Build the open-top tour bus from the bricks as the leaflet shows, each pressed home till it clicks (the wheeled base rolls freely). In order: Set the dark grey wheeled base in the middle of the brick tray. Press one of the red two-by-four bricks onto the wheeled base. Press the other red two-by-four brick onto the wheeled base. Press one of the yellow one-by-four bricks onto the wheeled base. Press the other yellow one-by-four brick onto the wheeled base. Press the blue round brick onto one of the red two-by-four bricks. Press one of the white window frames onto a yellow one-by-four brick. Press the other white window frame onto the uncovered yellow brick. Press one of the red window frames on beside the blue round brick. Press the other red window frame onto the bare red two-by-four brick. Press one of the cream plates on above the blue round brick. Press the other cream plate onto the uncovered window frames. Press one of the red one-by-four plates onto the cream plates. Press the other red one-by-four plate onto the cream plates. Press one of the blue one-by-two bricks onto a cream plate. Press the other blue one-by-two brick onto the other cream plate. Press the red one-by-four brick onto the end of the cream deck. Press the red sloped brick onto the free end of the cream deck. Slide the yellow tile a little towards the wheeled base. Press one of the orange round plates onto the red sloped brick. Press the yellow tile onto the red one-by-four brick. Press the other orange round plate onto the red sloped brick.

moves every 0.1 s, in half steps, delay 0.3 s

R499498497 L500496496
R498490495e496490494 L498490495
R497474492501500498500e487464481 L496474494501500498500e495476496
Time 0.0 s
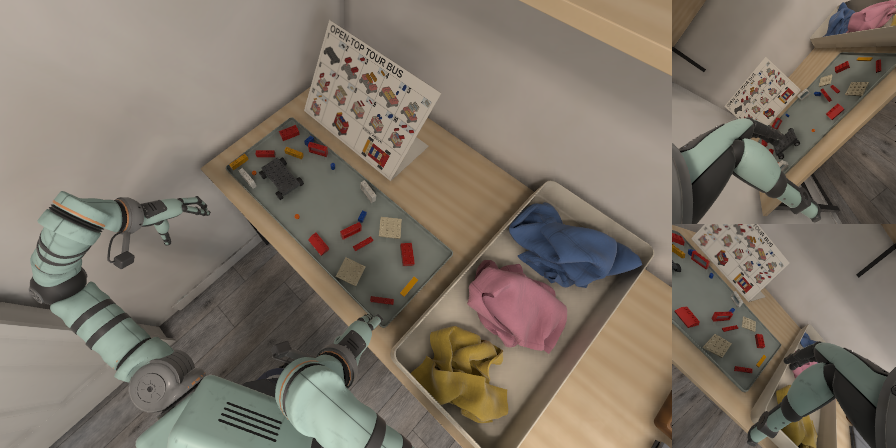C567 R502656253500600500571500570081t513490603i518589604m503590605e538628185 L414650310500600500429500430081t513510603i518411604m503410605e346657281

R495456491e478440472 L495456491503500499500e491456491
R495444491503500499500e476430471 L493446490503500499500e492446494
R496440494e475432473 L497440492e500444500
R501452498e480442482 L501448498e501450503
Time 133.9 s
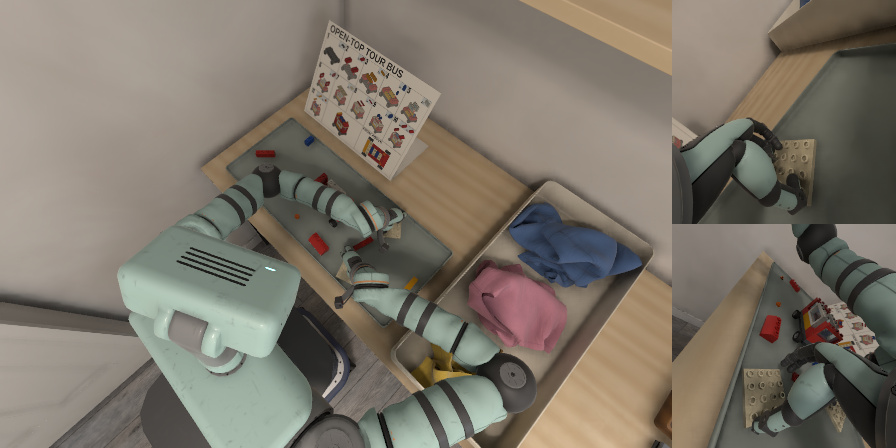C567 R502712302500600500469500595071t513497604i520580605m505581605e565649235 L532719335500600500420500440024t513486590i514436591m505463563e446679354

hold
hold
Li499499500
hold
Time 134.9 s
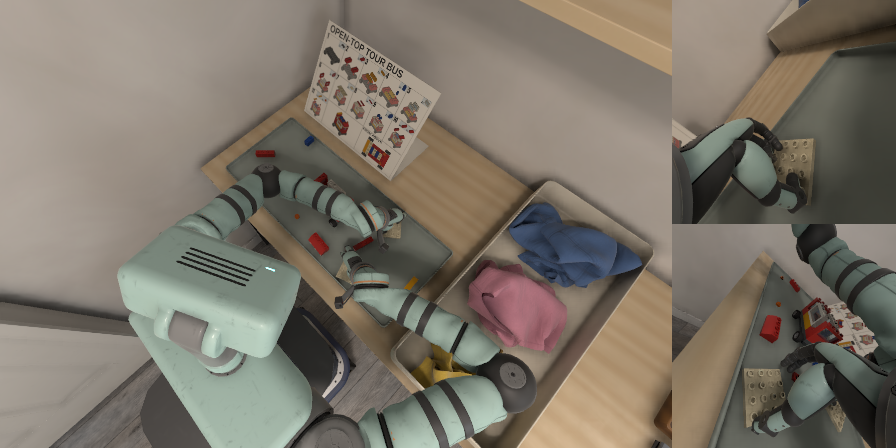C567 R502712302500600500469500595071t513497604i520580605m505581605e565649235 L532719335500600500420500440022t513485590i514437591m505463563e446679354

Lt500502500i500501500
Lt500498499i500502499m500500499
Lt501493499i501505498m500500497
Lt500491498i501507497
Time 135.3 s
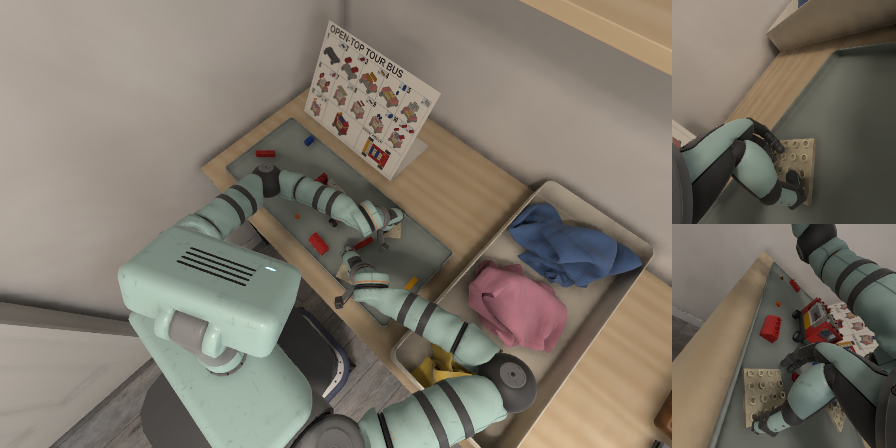C567 R502712302500600500469500595071t513497604i520580605m505581605e565649235 L532719335500600500420500440017t514483590i514442591m505463563e446679354

Lm500500497
Li501509497m500500497
hold
Lt500496499i501506498m500500497
L498496499t500497499i501505498
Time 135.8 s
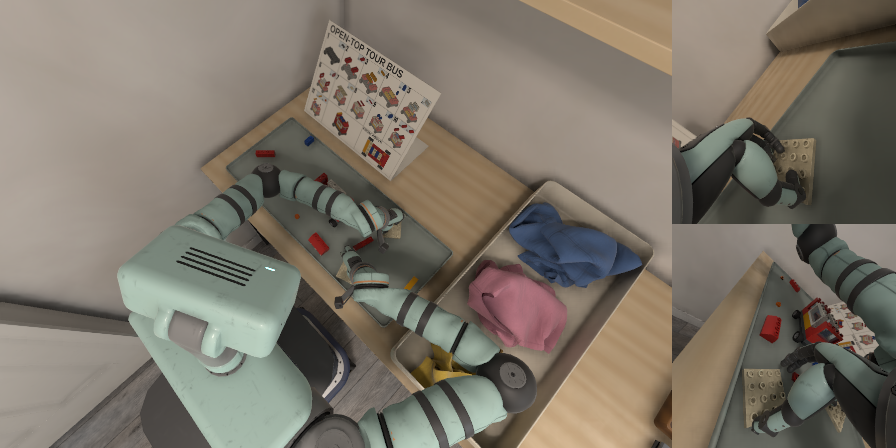C567 R502712302500600500469500595071t513497604i520580605m505581605e565649235 L532719335500600500420499440017t514482591i514442591m505463560e446679354

L498494499m500500497
L498488499t500496498i501506498
L499480497m500499498
L496466498502506501500
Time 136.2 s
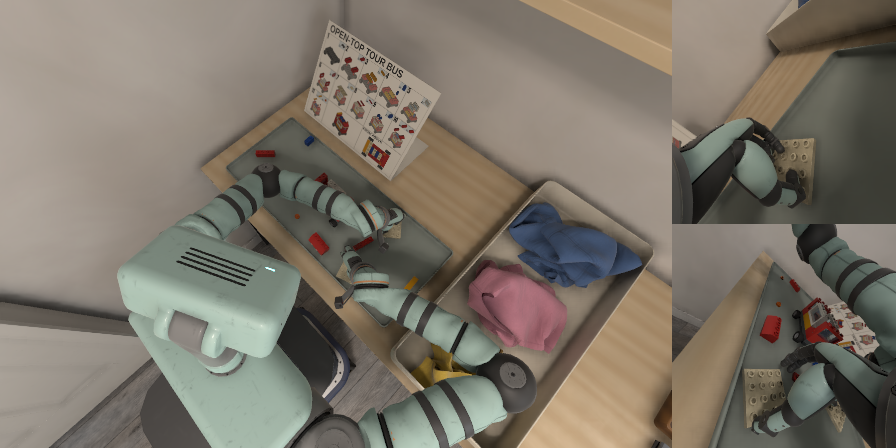C567 R502712302500600500469500595071t513497604i520580605m505581605e565649235 L532719335500600500420499440017t514482591i514442592m505463556e446679354

L493452501500514500500
L482438505500520500500
L467426509500526500500
L452426513500528500500
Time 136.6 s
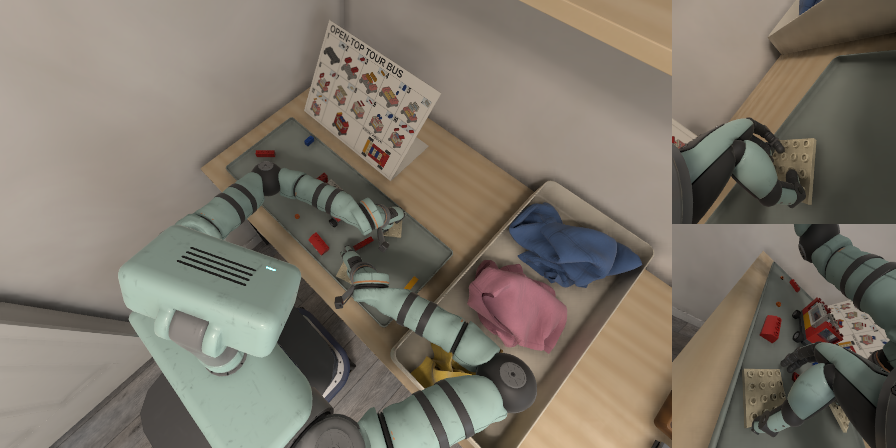C567 R502712302500600500469500595071t513497604i520580605m505581605e565649235 L532715335499600500419500442017t514481591i514442592m505462554e446677355

L441434519500528500500t500495498i501507497
L433444522499528502500t500494498i501508497m500500499
L425454525499528502500t500493497i501509496
L419466527499528502500
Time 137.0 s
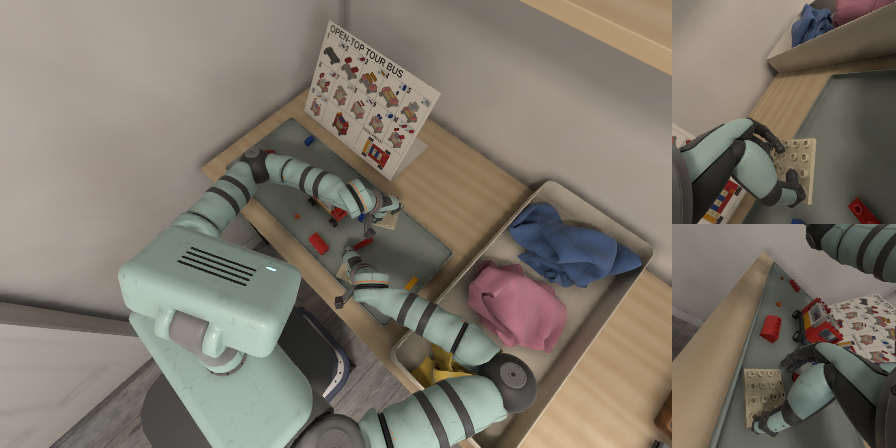C567 R502712302500600500469500595071t513497604i520580605m505581605e565649235 L527703337500600500411500455017t514481591i514442592m505462554e439669361

L418476526499528502500
L422490526499528502500
L430502523500528500500
L449514516499526502500
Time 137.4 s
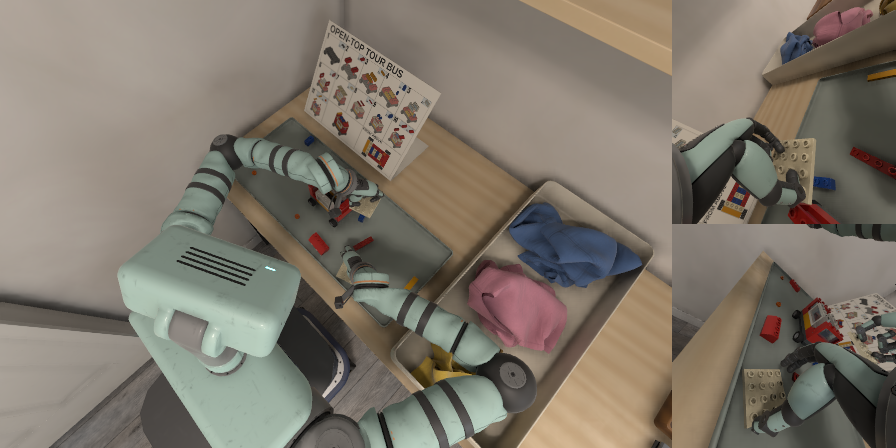C567 R502712302500600500469500595071t513497604i520580605m505581605e565649235 L510691343500600500403500478017t514481591i514442592m505462553e421663366

L470522508499522502500
L485518504499514502500
hold
hold
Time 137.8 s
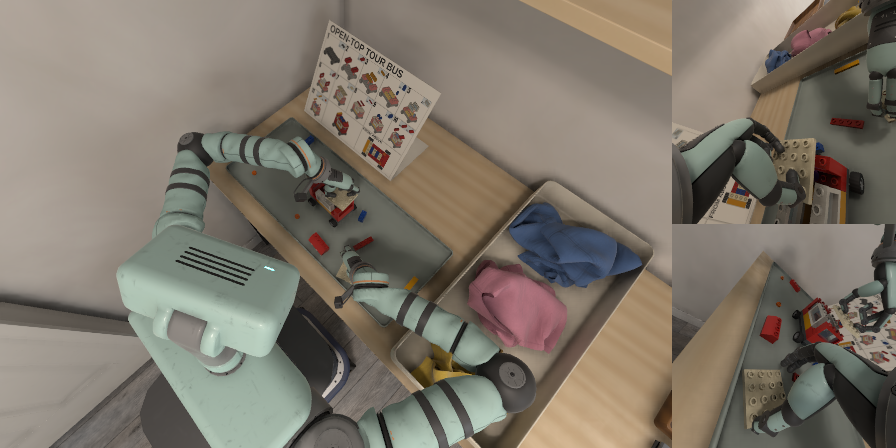C567 R502712302500600500469500595071t513497604i520580605m505581605e565649235 L496691348500600501400500496017t514481591i514442592m505462553e403661366

hold
L499498497
hold
L502498496
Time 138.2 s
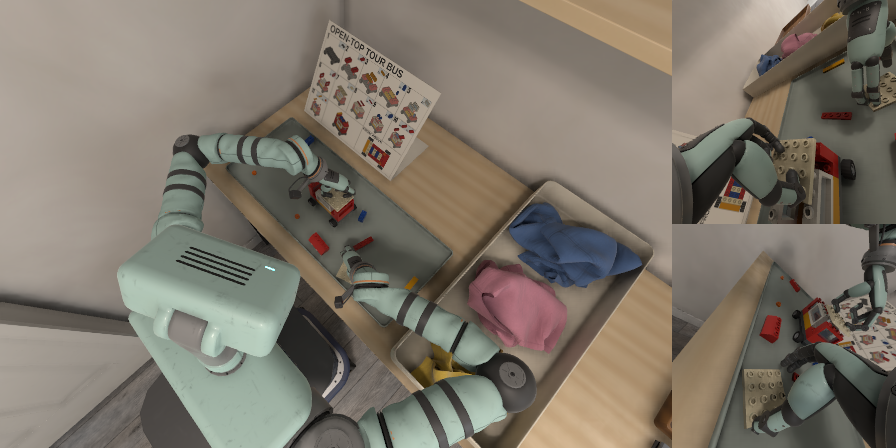C567 R502712302500600500469500595071t513497604i520580605m505581605e565649235 L494694349499600500400499505017t514481591i514442592m505462553e400663366

hold
L500498496
hold
hold
Rm500499500
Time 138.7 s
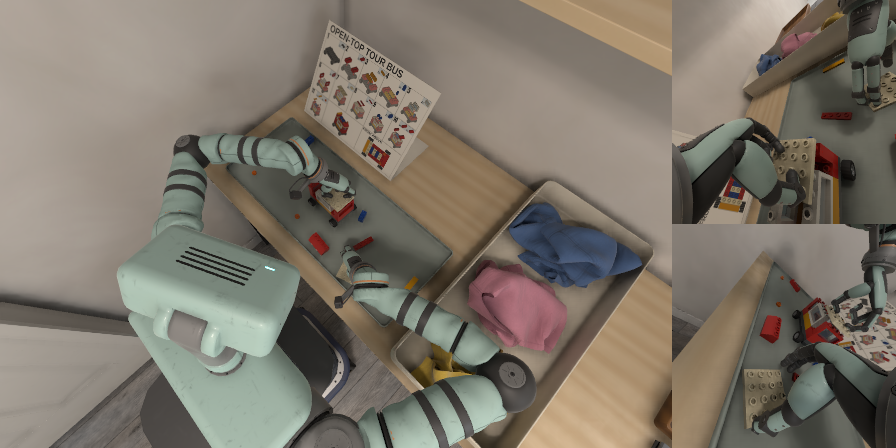C567 R502712302500600500469500595071t513497604i520580605m505581605e565649235 L494694349499600500400499505017t514481591i514442592m505462553e400663366

Rt500499500i499502500m499492499
Rt500496500i497505500m499476492
Rt500494499i494507499m499461474
Rt500494499i494506499m500466463
hold
Rt500497500
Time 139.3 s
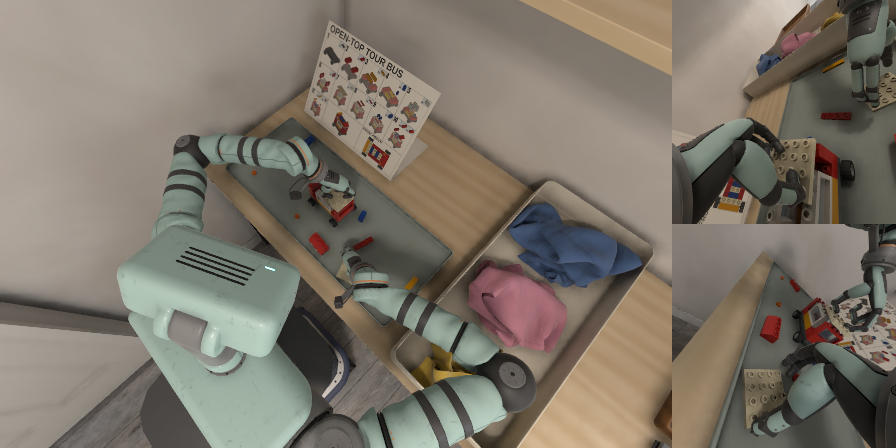C567 R502712302500600500469500595067t513495604i518584605m504564601e565649235 L494694348499600500400499505017t514481591i514442592m505462553e400663366

Rm501498494
Rm501499495
Rt500508501i500497501
Rt500511498i500492500m500500498 L498500499
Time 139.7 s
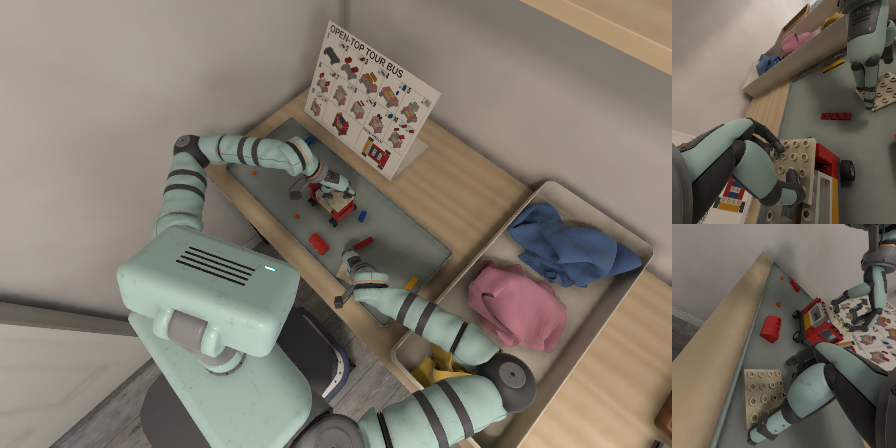C567 R502712302500600500469500595061t513489603i513589604m505537567e565649235 L494694348499600500400499505017t514481591i514442592m505462553e400663366

Rt500513494i500489496 L498502499498502499500
Rt500511492i500488490
Ri500489487 L501500498
Ri500490491 L501504498
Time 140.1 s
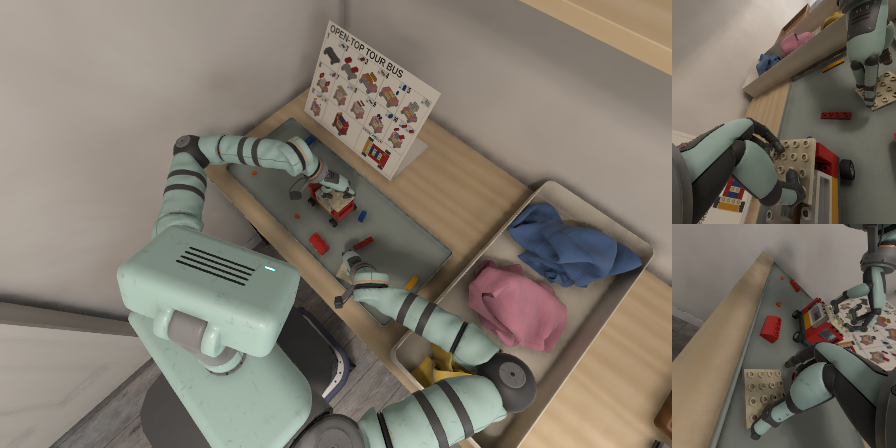C567 R502712302500600500469500595051t513496603i513582605m505536563e565649235 L494695349499600500400499505017t514481591i514442592m505462553e400663366

Ri500497495 L499506497
Ri500497499
Ri500498500
Rt500497489
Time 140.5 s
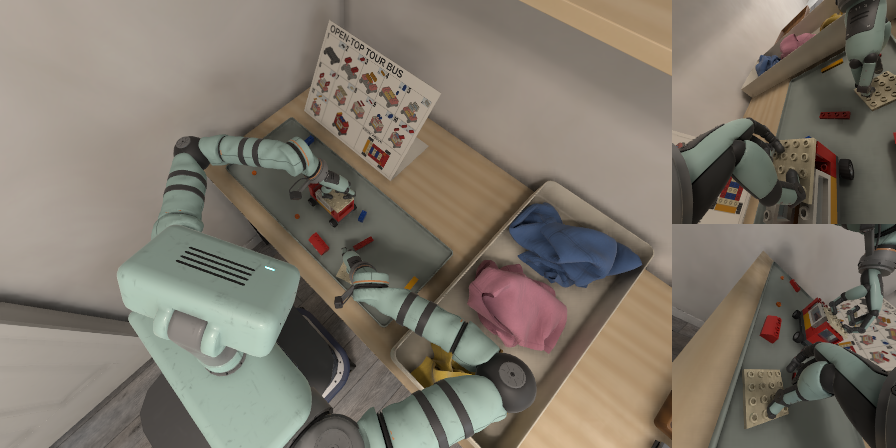C567 R502712302500600500469500595026t507515603i513567592m505539562e565649235 L494696349500600499400500506017t514481591i514442592m505462553e400664366

Rt500506493
Rt500501500i500497499
Rt500503501i501494499m500500498
Rt500505500i501491498m500500497
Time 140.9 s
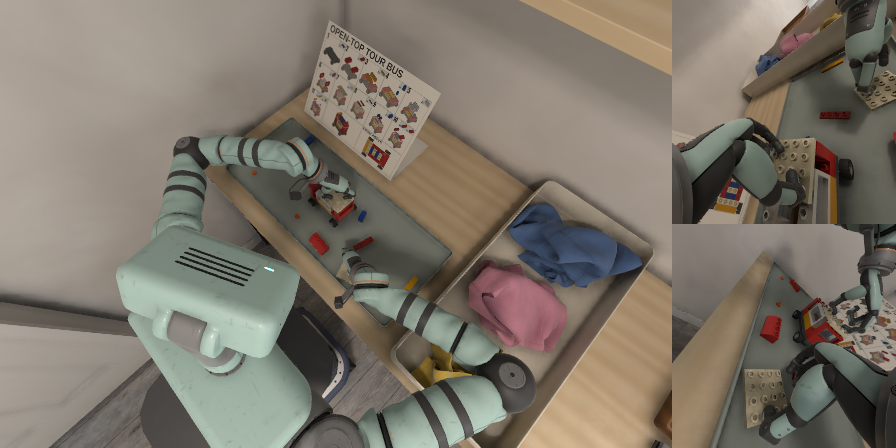C567 R502712302500600500469500595031t513508594i513565592m505537562e565649235 L494696349500600499400500506017t514481591i514442592m505462553e400664366

R499500497t500500497i500502501m500500501 L498504499
R499508497i499505501m500500502 L498510499500500504500
R500514500t500500498 L501514498501500507500
R500516500t500502499 L501518498500500509500
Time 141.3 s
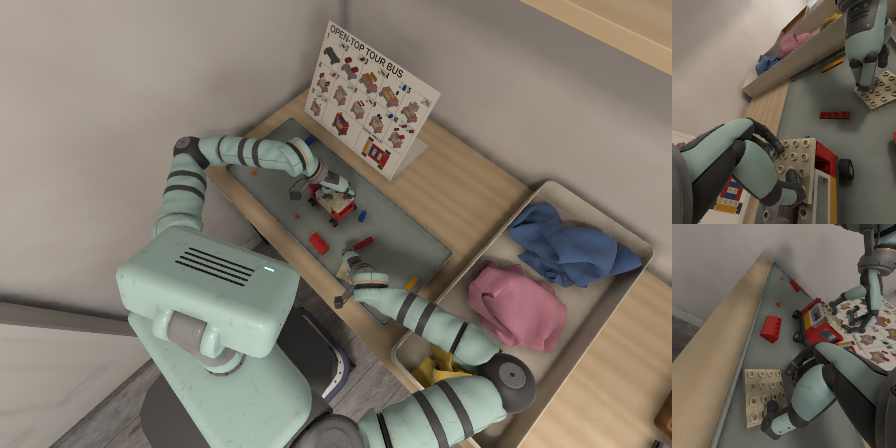C567 R502712302500600500469500595022t513513593i514559590m505537560e565649235 L494696349500600499400500506017t514481591i514442592m505462553e400664366

R500516500 L500522500500500509500
R500516500 L498524499
R502514501 L497526501
R502510501
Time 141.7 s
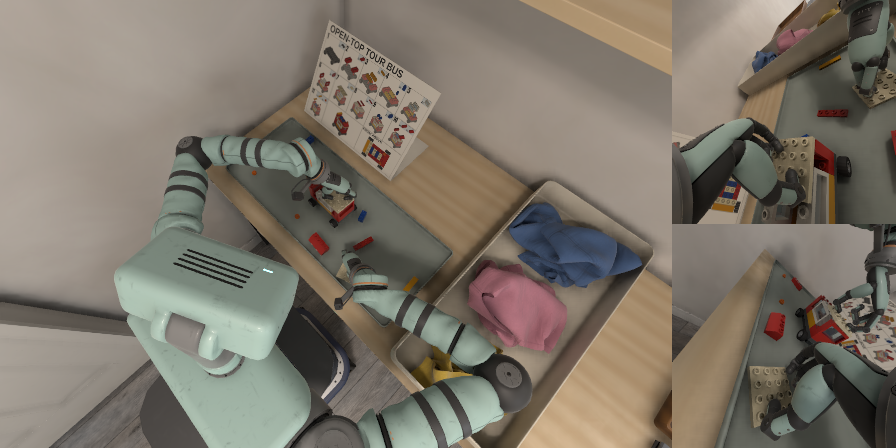C567 R501715301500600500469500595025t513513591i513564591m505537563e565652235 L494697348496600499400496505017t514481590i514441590m505462553e402664366

R499504502
R501500503
R501500503
hold
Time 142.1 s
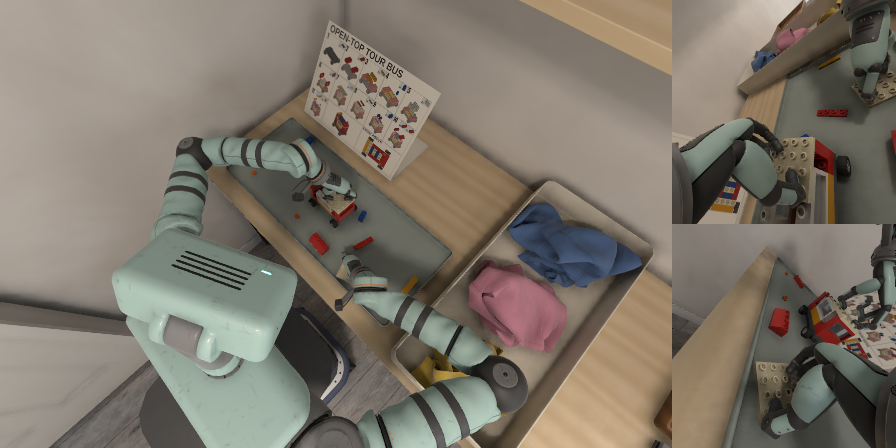C567 R501719301500600500469500595024t513514590i513565591m505537563e565655235 L494697348496600500400496506017t514481590i514441590m505462553e402664366

hold
Rt501504500i501495500
hold
Rt501504500i501495500
Rt501503500i501495500
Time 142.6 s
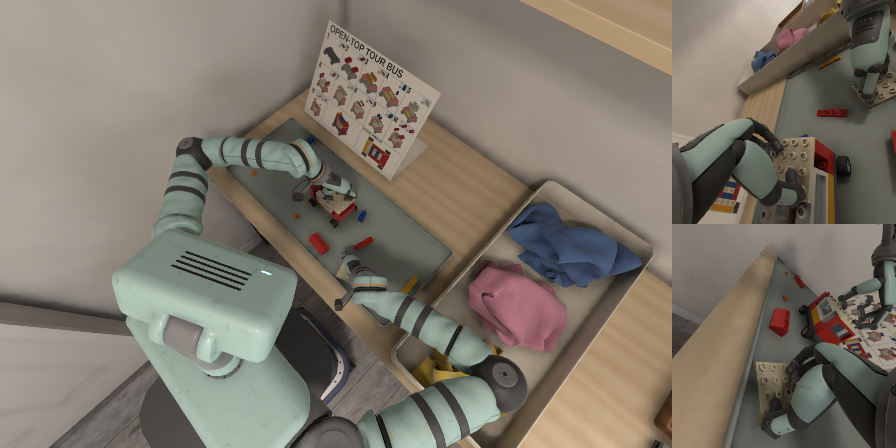C567 R501719301500600500469500595024t513514590i513565591m505537563e565655235 L494697348496600500400496506017t514481590i514441590m505462553e402664366

Ri499500500
Rt500502500i499501500
Rt499500500i500497499m500500499
Rt500503499i501493498m500500497
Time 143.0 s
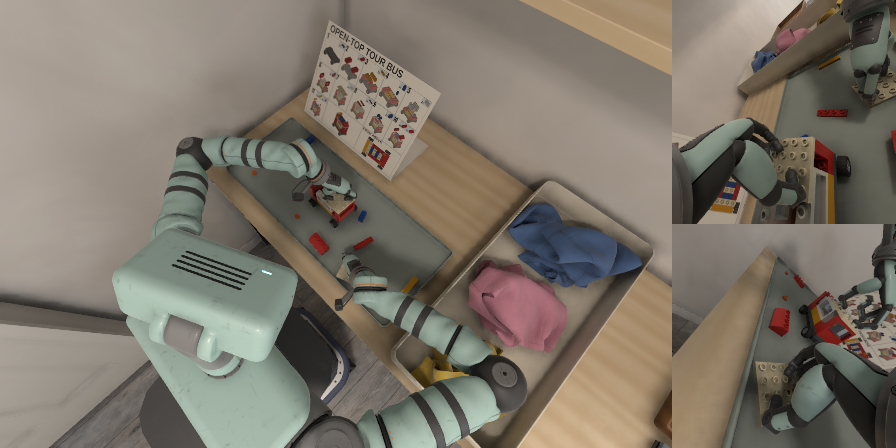C567 R501719301500600500469500595017t514518590i514559592m505537563e565655235 L494697348496600500400496506017t514481590i514441589m505462553e402664366

Rt501506498i502490497
Rt501507498m500500497
Rt501508498m500500497
hold
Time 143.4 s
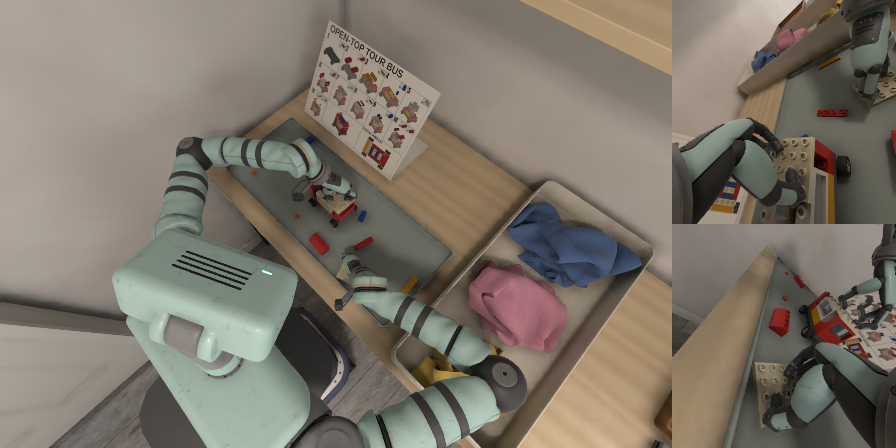C567 R501719301500600500469500595017t514518590i514558592m505537562e565655235 L494697348496600500400496506017t514481590i514441589m505462553e402664366

Rm500500497
hold
hold
Rm500500498
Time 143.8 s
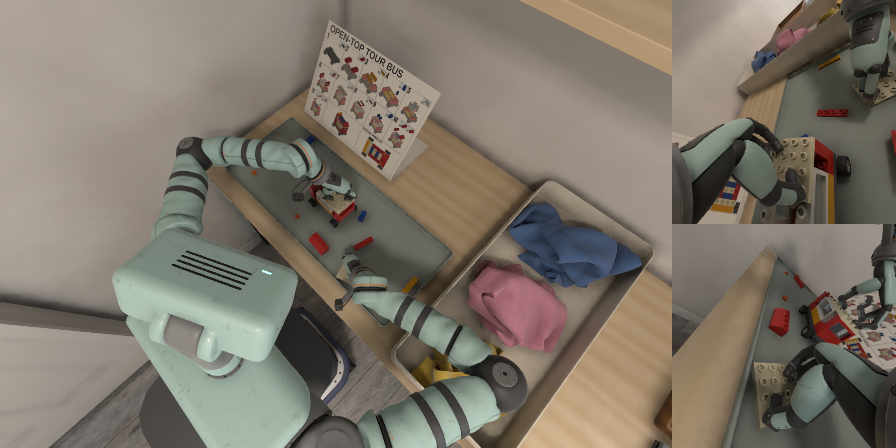C567 R501719301500600500469500595016t514519591i515558592m505537558e565655235 L494697348496600500400496506017t514481590i514441589m505462553e402664366

hold
hold
Rm500501498
hold
R501500503
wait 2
R501498503 L497516501499500502500t500496499i501505500
R501494503 L496510500498500499500t500499500i500501500
R501486503 L495504502499500497500t500501500i500499500
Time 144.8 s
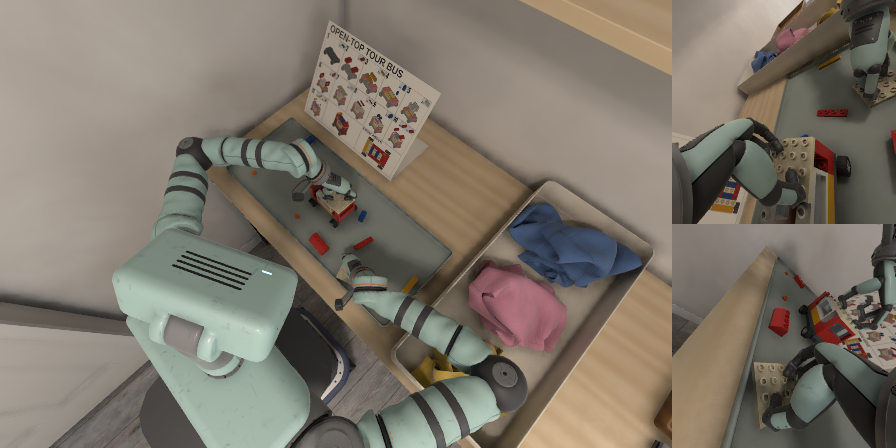C567 R502719301500600500469500595017t514519591i515558592m505538553e565655235 L494697348496600500400496506017t514481590i514441590m505462553e402664366

R498482499 L496498500t500502500i500498500
R497486497 L498496499501500498500t499503500i499497500
L499494497t499504500
L498494495499500497500i500498500
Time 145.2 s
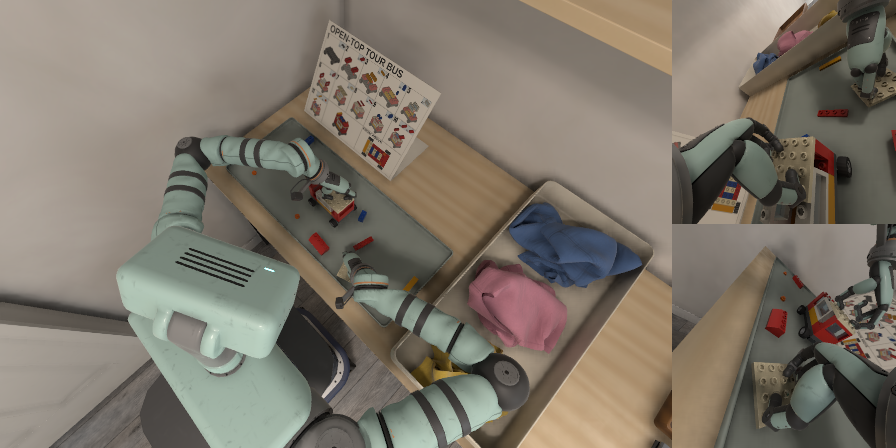C567 R502717302500600500469500595017t514519591i515558592m505538553e565654235 L494697349498600499400498506018t514482590i514441590m505462553e401664366

R499496497500502500500 L500494496i500498500m500501503
R499476502500504500500 L499490497i500498501m500501506
R497454505500506500500 L496484498m500502506
R492436518500510500500 L484478492500508500500m500500505
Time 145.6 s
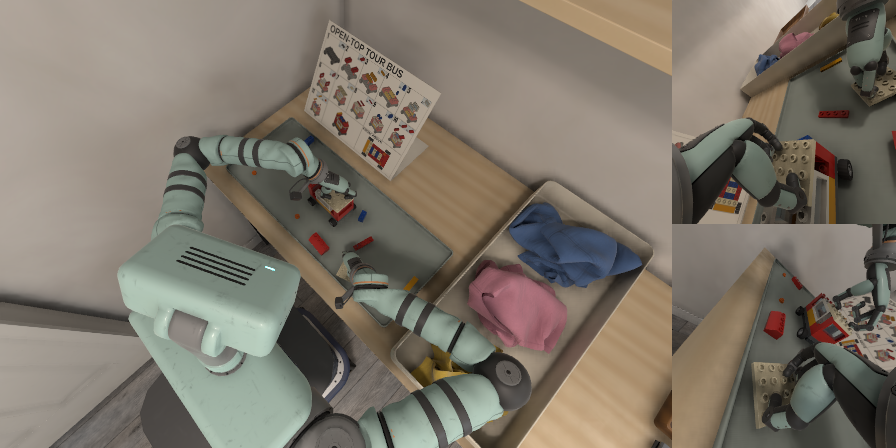C567 R502716302500600500469500595017t514519591i515558592m505538553e565653235 L494697349499600499400499506023t513485590i514438590m505462553e400664366

R487424534500512500500 L467476485502516501500t500500501m500500504
R482424549500512500500 L439484474503526499500e448486489
R479432561500510500500 L414494467500532500500i499499501m500500502e423482480
R474444570500510500500 L405506463497534501500
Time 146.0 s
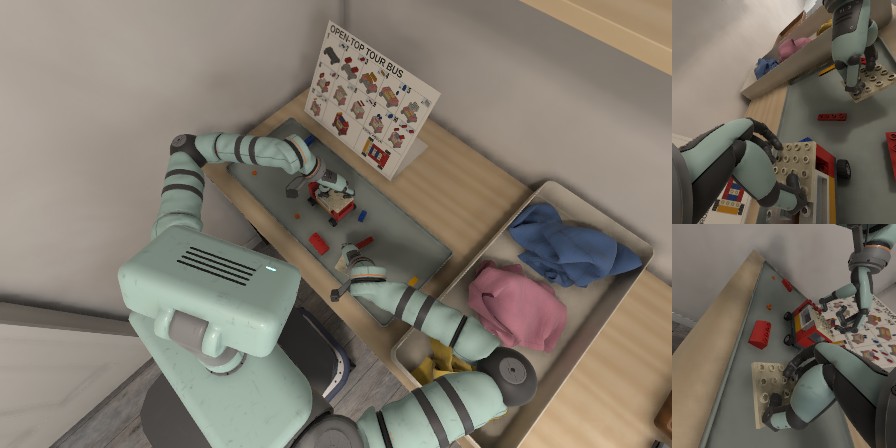C567 R501705305500600500475500597017t514519591i515558592m505538553e564646237 L491693348499600499400499510023t513486590i514436591m505464560e398662366

R473454573500512500500 L406514461499534502500
R473462578502512501500 L408522462500534500500
R474470580502512501500 L409528463500534500500
R473478582503512499500e471500535 L418536467499534502500e443468461
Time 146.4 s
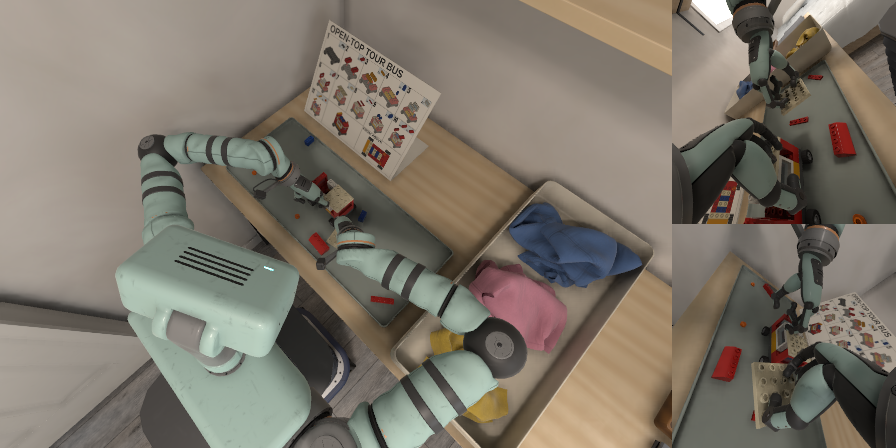C567 R496691320500600499483501599017t514519591i515558592m505538553e557635248 L473693341500600500406500533024t513486591i513435592m505464562e383656362

R472484584503512499500e437498559 L429542472499534502500e459502470
R470494588500512500500 L452544480499530502500e475526486
R471504586503512499500 L473538487499524502500
R477516573503512499500 L489520495500514500500
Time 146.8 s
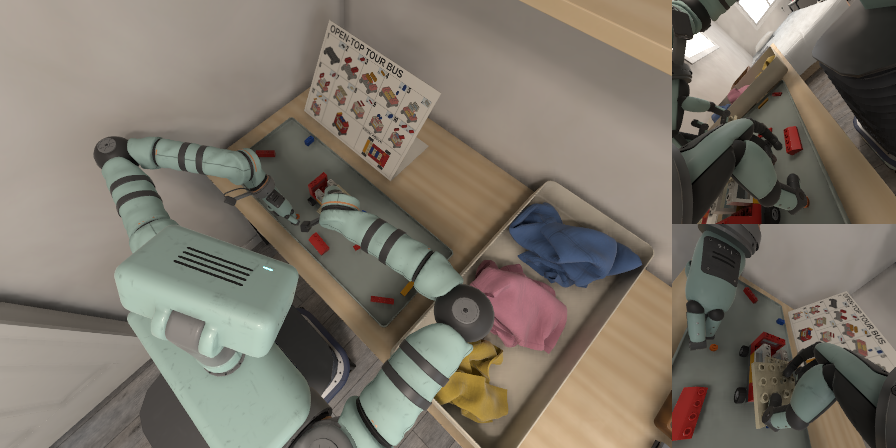C567 R491686336500600500491500600017t514519591i515558592m505538553e546632261 L457699334500600500415500553024t513486591i513435592m505464562e366646353

R482524558503510499500 L497504497
R489530534503510499500
R495530515503508499500
R500518504
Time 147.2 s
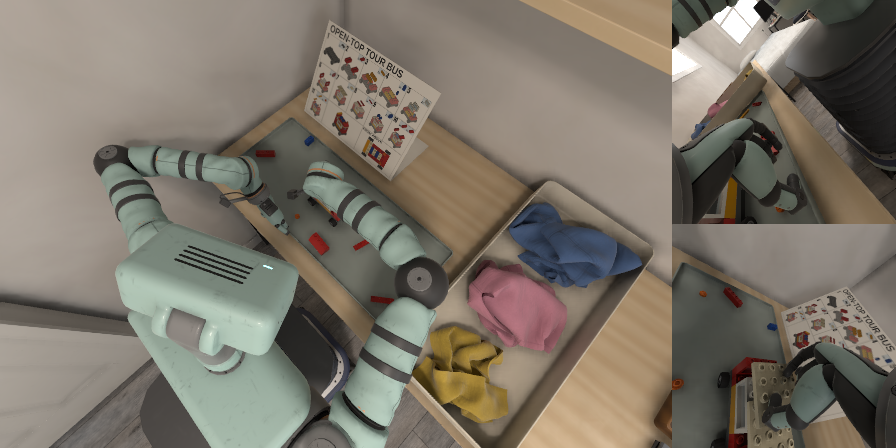C567 R485687354500600499500501600017t514519591i515558592m505538553e531633273 L450707332500600500426500567024t513486591i513435592m505464562e363651350

R501504498502502501500
hold
hold
hold
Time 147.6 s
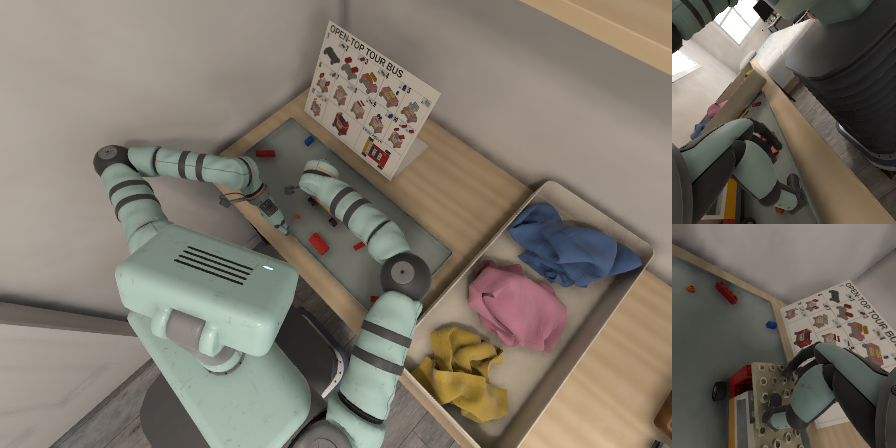C567 R483693360500600500505500600017t514519591i515558592m505538553e525638277 L450707332500600500426500567024t513486591i513435592m505464562e363651350

R499498497
R497498501500498500500 Lt501495500i501505500
R496498505498496499500
R496500505 Li501505500
R497504501
R498508499501500498500
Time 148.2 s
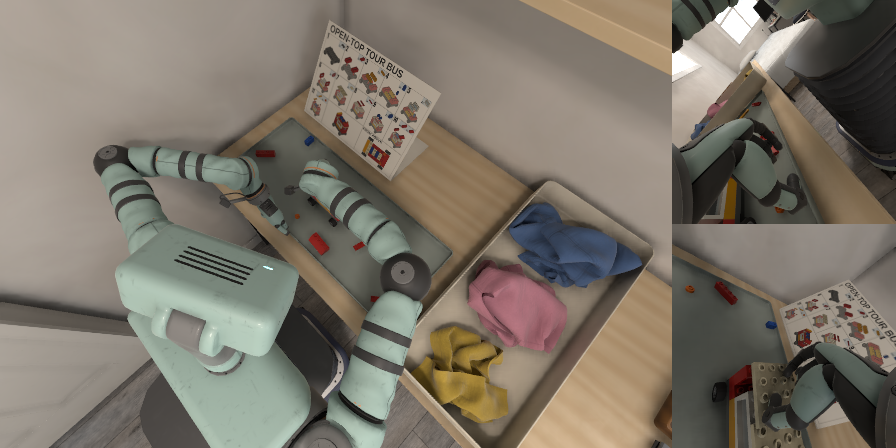C567 R483693360500600500505500600017t514519591i515558592m505538553e525638277 L450707332500600500426500567023t513485591i513436592m505464562e363651350

R499506497 Lt500502500i500501500
R500502496 Lt499499499i500504499m500500499
R502500496 Lt500499500i500501500m500499500
R502500496 Lt500498499i500502499
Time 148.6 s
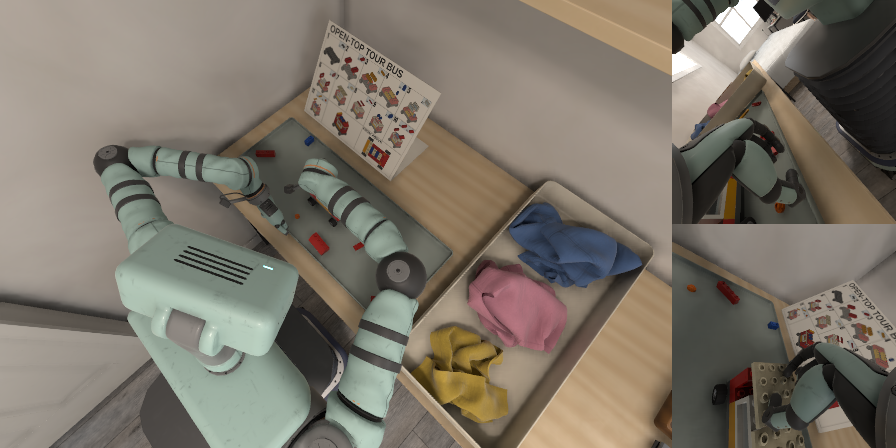C567 R482694362501600499504501600017t514519591i515558592m505538553e523639278 L450707332500600500426500567016t514481591i514441592m505464562e363651350

R500504496 Lt500499500i500498500m500500501
R500506496
hold
hold
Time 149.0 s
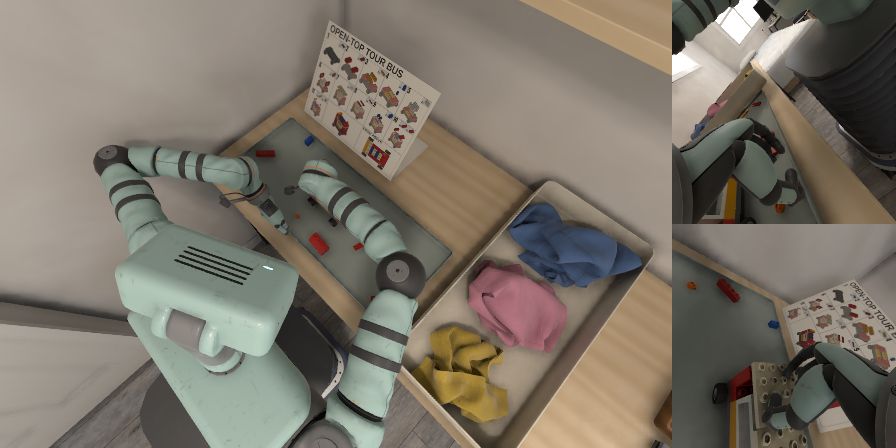C567 R482695361501600499504501600017t514519591i515558592m505538553e524640278 L450707332500600500426500567015t514480591i514443591m505463562e363651350

hold
hold
L500496500
hold
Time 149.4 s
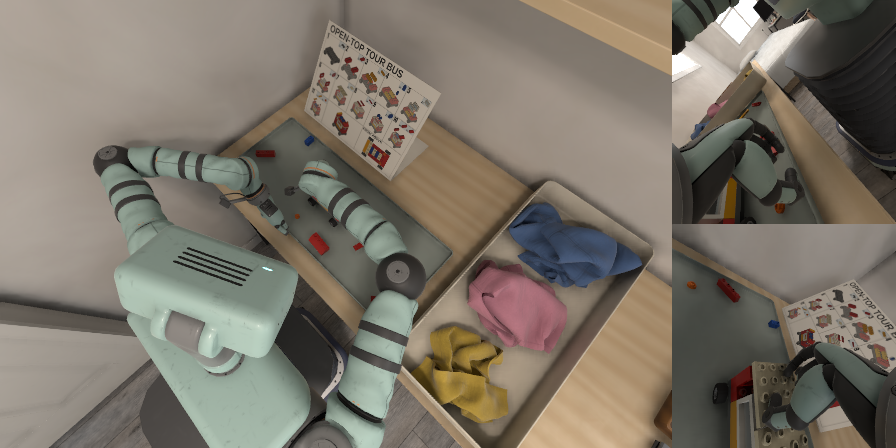C567 R482695361501600499504501600017t514519591i515558592m505538553e524640278 L450707332500600500426500567015t514479590i514441591m505463563e363651350

hold
hold
R499498497
R499492497
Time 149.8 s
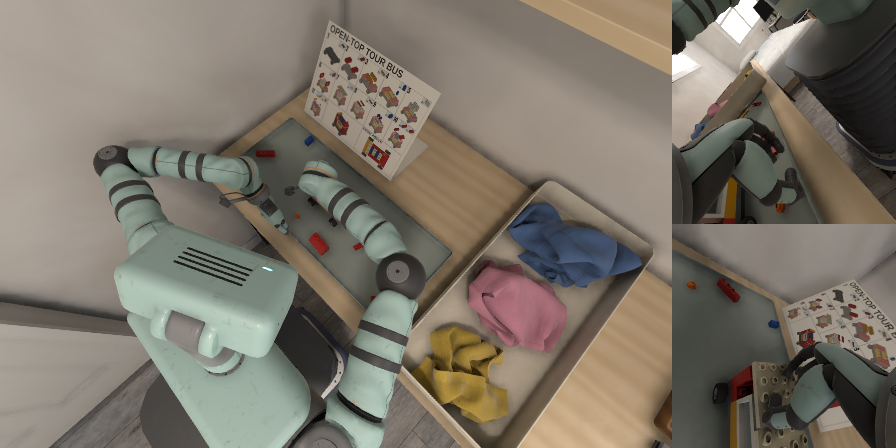C567 R482695361501600499504501600017t514519591i515558592m505538553e524640278 L450707332500600500426500567015t514479590i514441591m505463563e363651350

R500490496t501508497
R500490496500498500500
R500496496
R500502496
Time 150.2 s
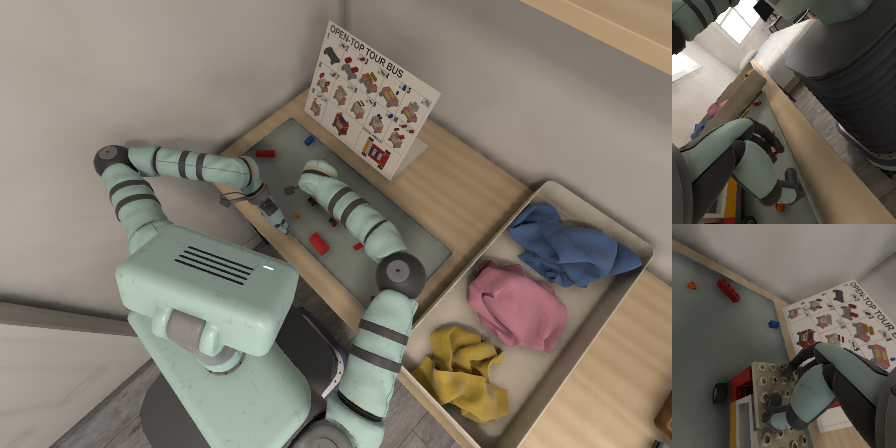C567 R482695361501600499504501600017t514519591i515558592m505538553e524640278 L450707332500600500426500567015t514479590i514441591m505463563e363651350

hold
R500500496
R500502496
R500504496 L499496497
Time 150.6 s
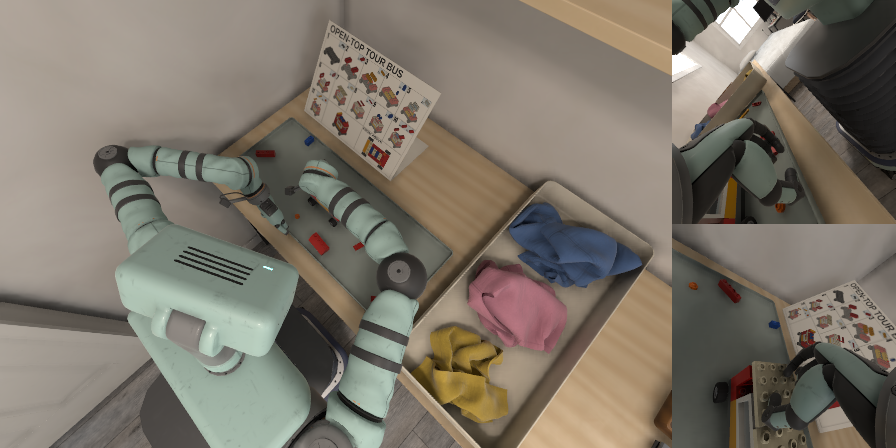C567 R482695361501600499503501600017t515519591i515558592m505538553e524640277 L450707332500600500426500567015t514479590i514441591m505463563e363651350

hold
hold
hold
R499510497497500501500
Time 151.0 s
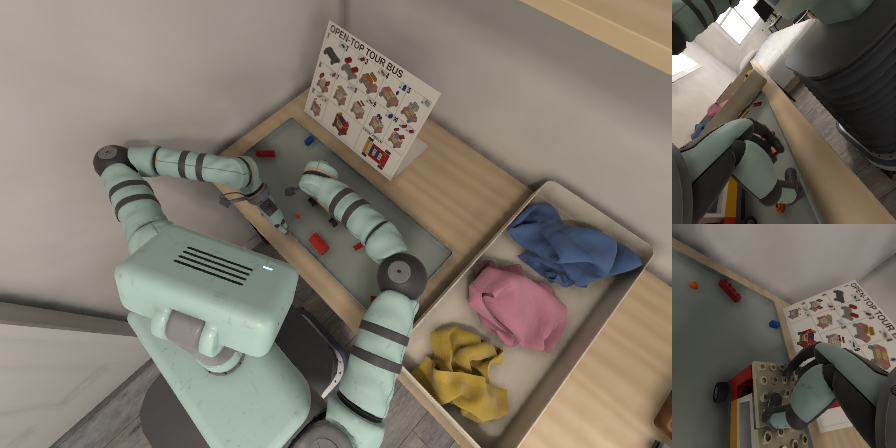C567 R482695361501600499503501600017t515519591i515558592m505538553e524640277 L450707332500600500426500567015t514479590i514441591m505463563e363651350

R499514497493500501500
R499518497491500500500
R499522497493500501500t501508497i500491499
R501524498496500500500
